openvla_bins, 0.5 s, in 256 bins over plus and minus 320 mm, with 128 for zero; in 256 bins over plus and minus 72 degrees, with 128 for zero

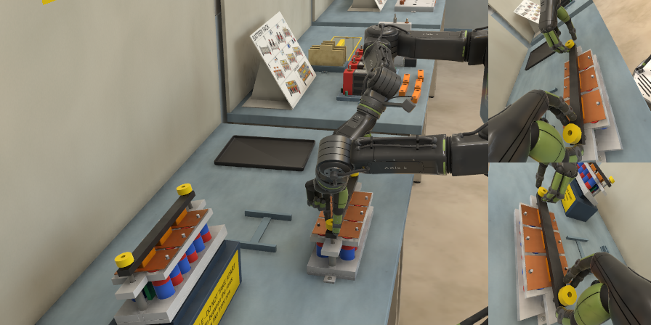R 266 18 1655, 5 91 41, -83 26 -49, 37, tips 15 21 124, 23 73 125, 6 73 125, -10 40 64, -21 39 57. L 187 125 1421, 5 91 40, 5 40 -92, 37, tips 15 -21 124, 24 -73 125, 7 -72 125, -10 -40 63, -21 -38 57. Base. Camera 822, -4 -91 -40

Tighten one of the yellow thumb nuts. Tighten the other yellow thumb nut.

128 128 128 125 59 98 97 128 128 128 128 128 128 128 128 128 128 128 129 128 128 129 128 128 128 125 59 97 97 128 128 128 128 128 128 128 128 128 128 128 128 128 128 128 128 128 128
